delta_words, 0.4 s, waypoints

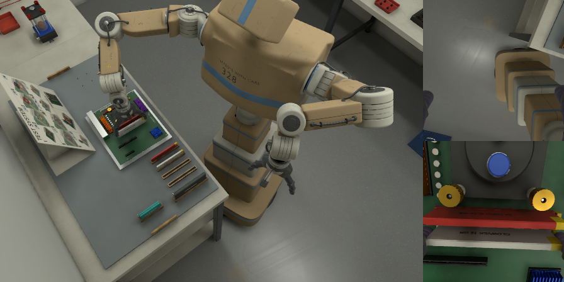R -362 1325 779, 0 100 -1, 80 0 60, 126, tips 0 -72 146, 0 72 145. L 184 1028 407, 0 100 0, -84 0 54, 126, tips 0 75 146, 0 -74 147. Base. Camera 1388, 0 88 47, 100 0 0

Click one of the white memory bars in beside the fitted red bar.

R up 1 tipaway 0t500489495i500511497 L right 0 tipaway 0 B500500500
